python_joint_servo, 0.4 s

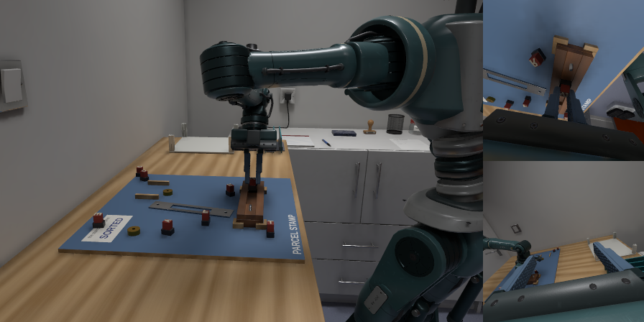R joints 26 18 -20 139 -126 62 1, 400 -2 317, 49 87 -7, 87 -49 -4, 110. L joints 82 82 -99 127 -97 100 12, 256 387 67, -34 23 -91, -56 -83 0, 15. Torso joints 456. Base. Camera -451 830 363, 83 -48 -29, -50 -87 1
right.servo_j([0.448, 0.314, -0.350, 2.424, -2.203, 1.088, 0.019])
right.gripper.move(0.110)
left.servo_j([1.423, 1.435, -1.734, 2.210, -1.689, 1.753, 0.205])
left.gripper.move(0.015)
torso.move(0.456)
base.move(0.000, 0.000, 0.000)

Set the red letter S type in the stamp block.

right.servo_j([0.449, 0.313, -0.351, 2.424, -2.204, 1.089, 0.020])
left.servo_j([1.421, 1.441, -1.735, 2.213, -1.690, 1.753, 0.203])
left.gripper.move(0.011)
